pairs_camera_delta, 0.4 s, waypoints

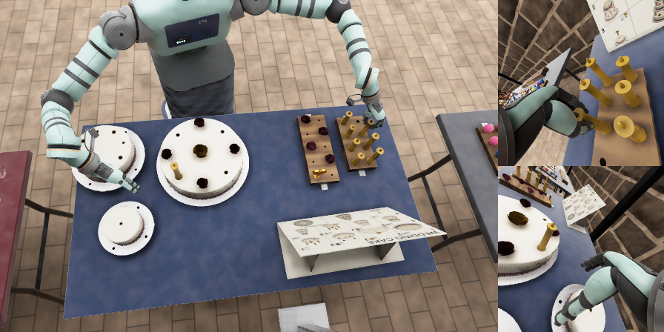R -383 44 966, 2 30 95, 85 50 -18, 81, tips 13 -10 103, 18 89 104, 3 90 105. L 454 -157 1191, -5 40 92, -78 -58 21, 12, tips 13 -27 104, 17 -51 106, 3 -52 105. Base. Camera 1117, 5 -39 -92

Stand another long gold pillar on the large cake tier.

R: thumb thumb_x=+0 thumb_y=+0 thumb_z=+0 index index_x=+0 index_y=+0 index_z=+0 | L: position x=-4 y=-29 z=-75 rotation rx=+0.0 ry=+0.1 rz=+0.3 grip=-12 thumb thumb_x=+2 thumb_y=-16 thumb_z=-5 index index_x=+0 index_y=+11 index_z=-3 middle middle_x=+0 middle_y=+5 middle_z=-2 | base forward=+0 left=+0 turn_left=+0.0
